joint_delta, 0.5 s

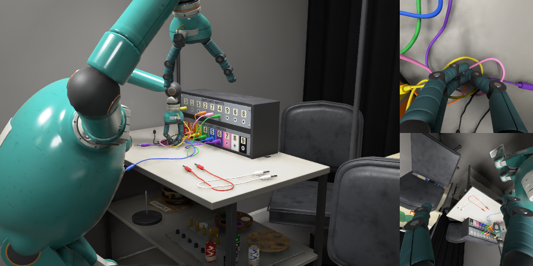R joints 108 128 -29 103 139 -116 -116, 280 -402 392, 25 25 -94, -83 55 -7, 126, tips 0 -75 146, 12 74 147, -12 74 147. L joints 115 106 -101 108 99 -71 24, 442 454 17, 0 1 -100, -100 1 0, 0, tips 0 5 145, 12 -3 147, -12 -1 146. Torso joints 366. Base. Camera -17 -1315 490, 30 92 -23, 95 -31 0

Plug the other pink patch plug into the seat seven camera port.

L505494534559486474338500t500470479i500525486m500524485 B500500500
